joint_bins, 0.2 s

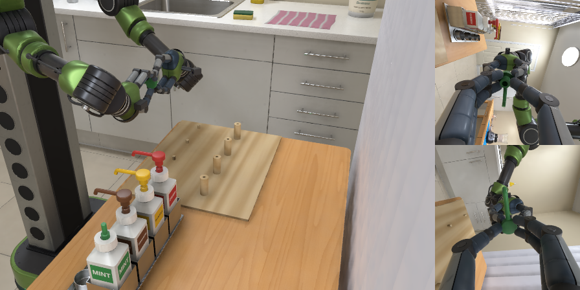R joints 22 -7 94 45 -105 -106, 388 -124 997, 1 100 -3, 3 3 100, 17, tips 0 -17 144, 12 17 146, -12 18 146. L joints -17 1 60 133 -97 57, 389 -96 1001, 1 -100 0, 0 0 100, 11, tips 0 12 144, 12 -16 147, -12 -16 147. Torso joints 765. Base. Camera 856 -996 1394, -27 82 -50, 95 32 1

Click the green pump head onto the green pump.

128 128 128 128 128 128 4 128 128 128 128 128 128 128 128 128 128 128 128 128 128 128 51 128 136 130 128 122 129 128 122 129 128 128 128 128
